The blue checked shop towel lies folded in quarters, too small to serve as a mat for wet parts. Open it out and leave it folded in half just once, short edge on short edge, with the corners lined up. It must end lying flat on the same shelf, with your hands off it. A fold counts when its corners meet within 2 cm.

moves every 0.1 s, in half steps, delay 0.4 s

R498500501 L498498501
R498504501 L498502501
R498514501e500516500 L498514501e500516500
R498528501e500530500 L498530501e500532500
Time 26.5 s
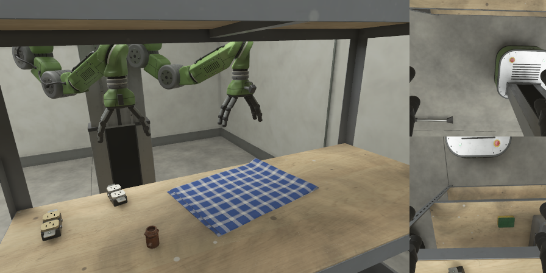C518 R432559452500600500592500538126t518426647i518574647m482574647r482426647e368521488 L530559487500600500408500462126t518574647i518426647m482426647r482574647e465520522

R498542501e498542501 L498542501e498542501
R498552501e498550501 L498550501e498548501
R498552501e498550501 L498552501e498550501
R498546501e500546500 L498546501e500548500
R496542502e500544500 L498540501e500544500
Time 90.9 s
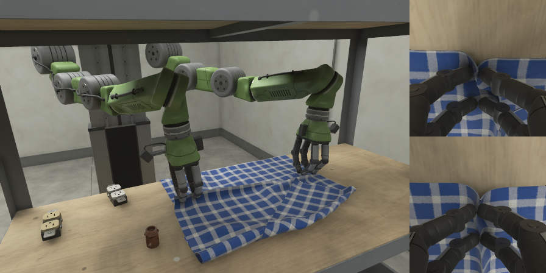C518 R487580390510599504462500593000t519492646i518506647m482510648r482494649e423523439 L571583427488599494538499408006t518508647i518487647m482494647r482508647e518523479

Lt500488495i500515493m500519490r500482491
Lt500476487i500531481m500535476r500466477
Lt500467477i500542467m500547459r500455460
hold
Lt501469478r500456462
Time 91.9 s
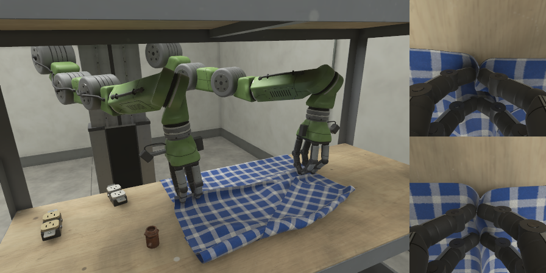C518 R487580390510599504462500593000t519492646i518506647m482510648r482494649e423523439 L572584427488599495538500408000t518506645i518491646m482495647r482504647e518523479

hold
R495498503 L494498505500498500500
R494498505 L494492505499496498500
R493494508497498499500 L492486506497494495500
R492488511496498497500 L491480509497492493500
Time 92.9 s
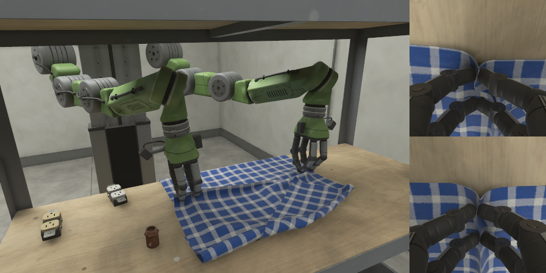C518 R486578392511599502462503592000t519492646i518506647m482510648r482494649e421527441 L571580428494599491544495410000t518506645i518491646m482495647r482504647e514529482

R488486526491500491500t500520489i500470481m500465478r500536477 L486484522492498484500
R491490518495500494500t500519490i500471483m500466480r500535478 L490488516496500487500
R493494512496500497500t500515492i500477487m500471484r500529483 L493492508498500492500
L495496504498500496500
R496498502
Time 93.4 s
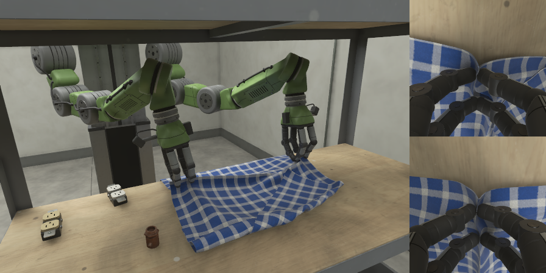C518 R483573399521598492463515592000t519492646i518506647m482509648r482494649e414537450 L567574434512598484547480414000t518506645i518491646m482495647r482504647e503541490

hold
hold
hold
hold
R498498501
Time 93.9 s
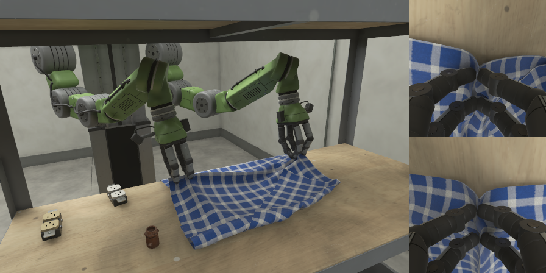C518 R483572401522597491463517591000t519492646i518506647m482509648r482494649e412539452 L567573435516597482546476414000t518506645i518491646m482495647r482504647e501543491

L497498499
hold
L498498501
hold
hold
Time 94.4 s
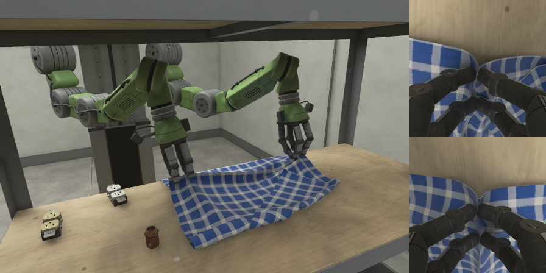C518 R483572400522597491463517591000t519492646i518506647m482509648r482494649e412538452 L567573435516597482546477414000t518506645i518491646m482495647r482504647e501543491

hold
R493498508498500496500 L493496508498500496500
R488496517495500494500 L487494519496500495500
R482492531491500491500 L482490533489498492500
R477484544489500485500 L477486544485498487500
R469478559486500480500t500517491i500474485m500469482r500532481 L469480557481498484500
R465472570484500476500t500520489i500470481m500465478r500536476 L467474569479496484500
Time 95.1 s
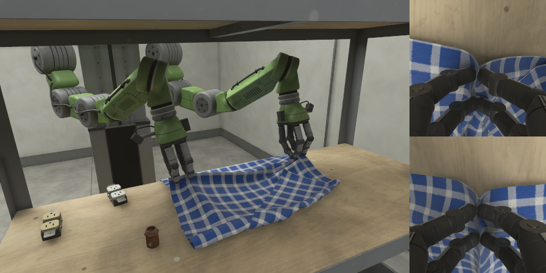C518 R483572401523597490463518591000t519492646i518506647m482509648r482494649e411541453 L566573436518597481546475414000t518506645i518491646m482495647r482504647e500545493

R462466578484502476500t500523486i500466477m500461474r500540472 L463468575481496483500
R461460581485502478500t500526484i500463473m500458470r500543467 L463464580482498482500
R461456581487500482500t500529482i500459469m500454466r500546463 L465458579483500484500
R462452578488500484500t500531479i500456464m500452461r500549458 L465454579486498485500
R465446575491500486500 L467448575490498485500
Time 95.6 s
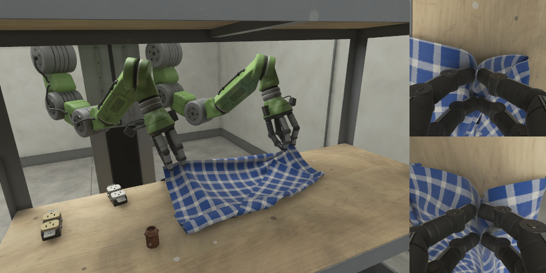C518 R475566418541588477469538587000t519492646i518506647m482509648r482494649e396554468 L559567452532588466543454422000t518506645i518491646m482495647r482504647e486557508

R466438572496500487500 L467440571493498486500
R467430567498498486500 L470434567493498486500
R469426561499498485500 L470428563495498485500
R470422559500496487500 L471424560497498484500
R471420556500496487500 L472422558497496484500m500546461
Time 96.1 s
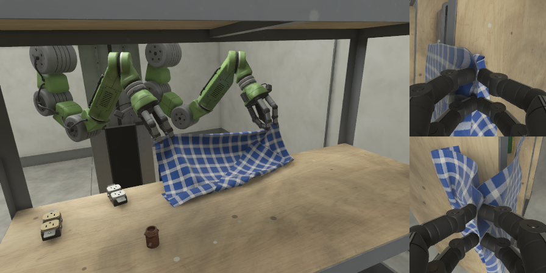C518 R466553436553579468476550583000t519493645i518506646m482509648r482494649e384558481 L551555471545578457536440429000t518506645i518491646m482495647r482504647e473561520

R472420553502496486500 L475422554497496484500
R473424551502496486500 L477426553498498486500
R476434543501498488500t499528482i500459469m500455466r500546463 L480436547498498487500
R481446534503498492500t499530479i500456464m500452461r500549457 L484450536499498489500
R487462524502498495500e504482505 L490464525498498492500e503488505
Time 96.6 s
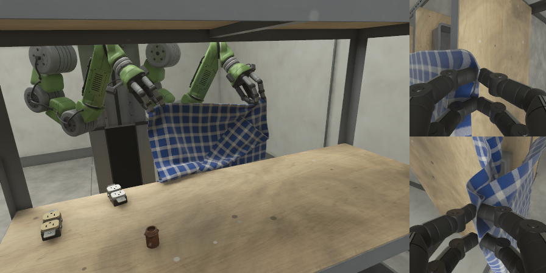C518 R459533452564570469481554582000t519493645i518506646m482509648r482494649e380553485 L544536487557569454528432433000t518506645i518491646m482496647r482504647e467556525

R492476515500498496500e509494500 L494478516e508494503
R496488506 L498490510e508498503
hold
hold
hold
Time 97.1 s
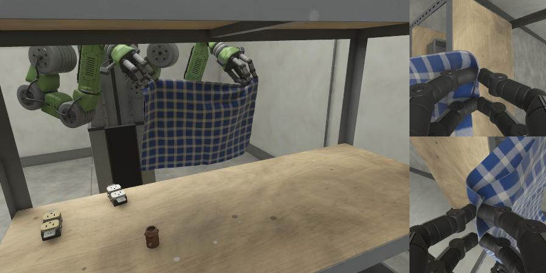C518 R455518461570565471484554582000t519493645i518506646m482509648r482494649e380547486 L539522496564562454522428434000t518506645i518491646m482496647r482504647e466552527

hold
hold
hold
hold
hold
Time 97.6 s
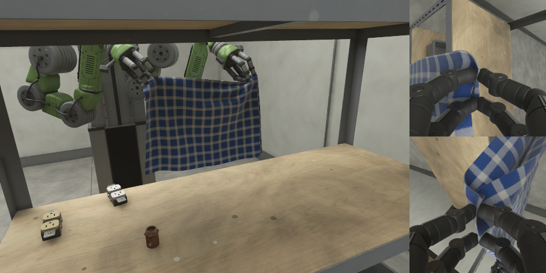C518 R455517462571565471484554582000t519493645i518506646m482509648r482494649e380547486 L539521497564562454522428434000t518506645i518491646m482496647r482504647e466552527

hold
hold
hold
hold
hold
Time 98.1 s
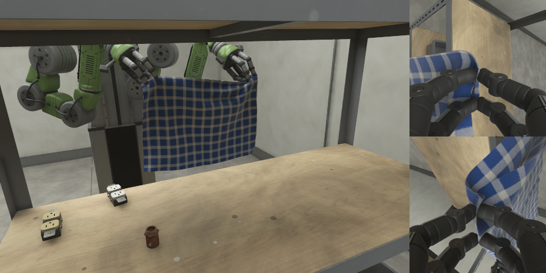C518 R455517462571565471484554582000t519493645i518506646m482509648r482494649e380547486 L539521497564562454522428434000t518506645i518491646m482496647r482504647e466552527

hold
hold
hold
hold
hold
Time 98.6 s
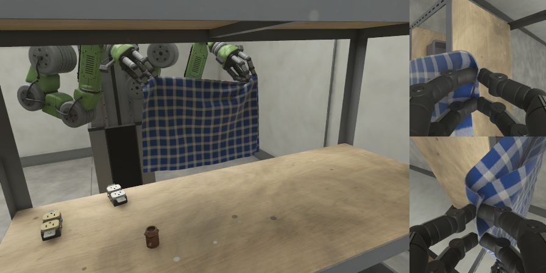C518 R455517462571565471484554582000t519493645i518506646m482509648r482494649e380547486 L539521497564562454522428434000t518506645i518491646m482496647r482504647e466552527

hold
hold
hold
hold
hold
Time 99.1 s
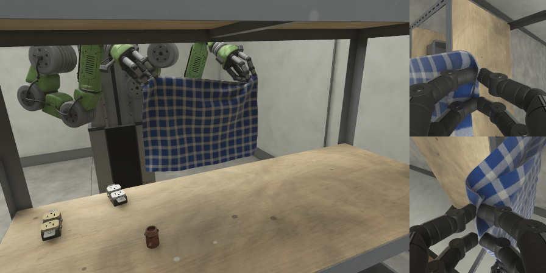C518 R455517462571565471484554582000t519493645i518506646m482509648r482494649e380547486 L539521497564562454522428434000t518506645i518491646m482496647r482504647e466552527

hold
hold
hold
hold
hold
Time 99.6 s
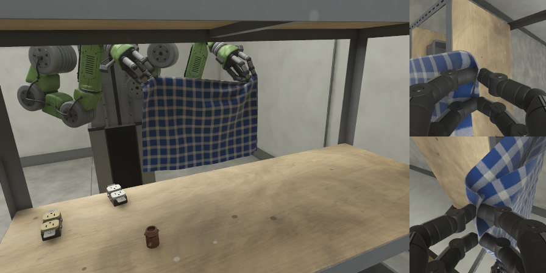C518 R455517462571565471484554582000t519493645i518506646m482509648r482494649e380547486 L539521497564562454522428434000t518506645i518491646m482496647r482504647e466552527

hold
hold
hold
hold
hold
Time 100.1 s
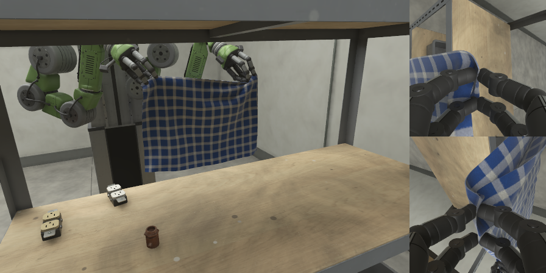C518 R455517462571565471484554582000t519493645i518506646m482509648r482494649e380547486 L539521497564562454522428434000t518506645i518491646m482496647r482504647e466552527

hold
hold
hold
hold
hold
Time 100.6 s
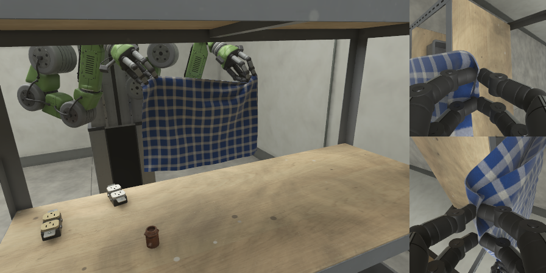C518 R455517462571565471484554582000t519493645i518506646m482509648r482494649e380547486 L539521497564562454522428434000t518506645i518491646m482496647r482504647e466552527

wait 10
L502500499
R496506497 L504506498
R497514495499500503500 L505512496
R500522491 L505522493503500501500
R505532487500502504500 L507532488502500504500
R508546480499502507500 L513546481503500505500
R512560474498504510500 L517558474503500507500
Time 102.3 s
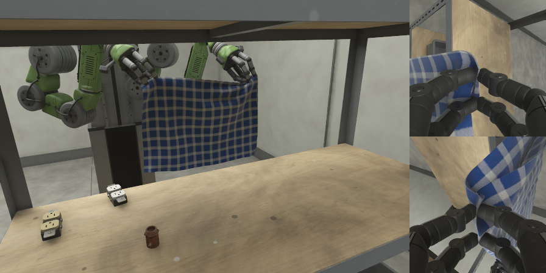C518 R454518462570565471483554582000t519493645i518506646m482509648r482494649e380548486 L540522496564562454522428434000t518506645i518491646m482496647r482504647e466552527

R516570468500504513500 L519566466503502512500
R517576461501504515500 L519572462502502514500
R520580457500504518500r500549458 L522576458503504516500
R520582455499504521500 L521576457505504515500
R521582452499504521500 L523574451505502515500
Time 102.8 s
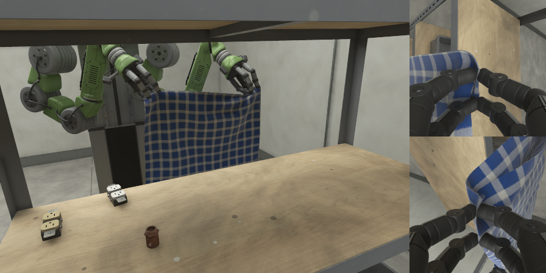C518 R457532456565570469481553582000t519493645i518506646m482509648r482494649e380554485 L543535491559567455527431433000t518506645i518491646m482496647r482504647e467559525

R523578447500504518500 L523570447503502516500
R525572441499504516500 L525562441504502513500
R529566435497504512500 L528556438503502512500
R530556428496504511500 L529550431504502509500
R532550423497502508500 L531544425503502507500
